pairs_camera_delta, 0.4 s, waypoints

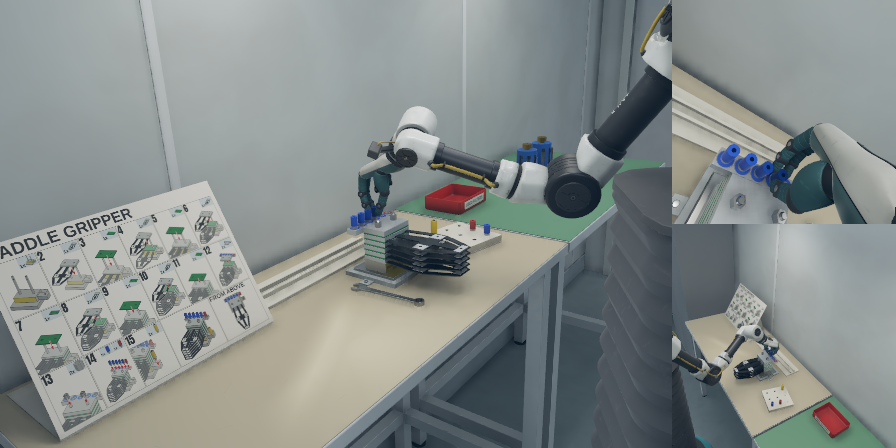R 87 -35 1318, 3 92 39, -66 -28 70, 6, tips 16 35 124, 25 56 125, 7 57 125, -10 43 56, -22 41 51. Base. Camera 1394, -7 -94 -33

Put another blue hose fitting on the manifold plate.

position x=+13 y=-29 z=-4 rotation rx=-0.1 ry=+2.6 rz=+1.0 grip=+22 thumb thumb_x=-1 thumb_y=-10 thumb_z=+0 index index_x=-1 index_y=+12 index_z=+0 middle middle_x=+0 middle_y=+11 middle_z=+0 ring ring_x=+0 ring_y=-1 ring_z=+3 little little_x=+0 little_y=-2 little_z=+4 | base forward=+0 left=+0 turn_left=+0.0
